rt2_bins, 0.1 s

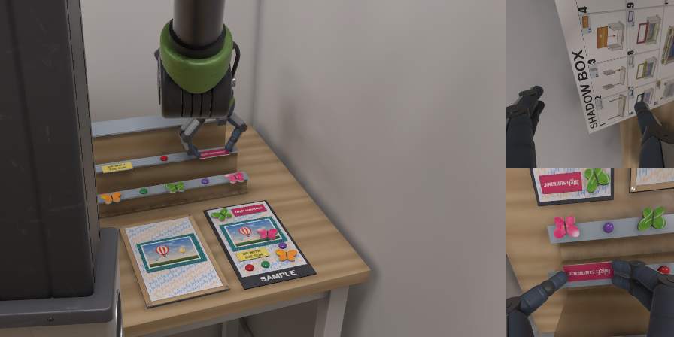R 592 -275 71, 0 0 -100, -24 97 0, 58, tips 0 -38 136, 12 37 137, -12 37 137. L 553 395 285, 67 23 -71, -74 9 -66, 126, tips 0 75 145, 12 -74 147, -12 -74 147. Camera -584 -170 740, 85 -14 -51, -13 -99 5

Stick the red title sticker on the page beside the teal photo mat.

0 128 128 128 128 128 128 151 128 128 130 128 129 129 128 128 130 128 128 128 128 128 128 0 128 128 128 128 128 128 128 128 128
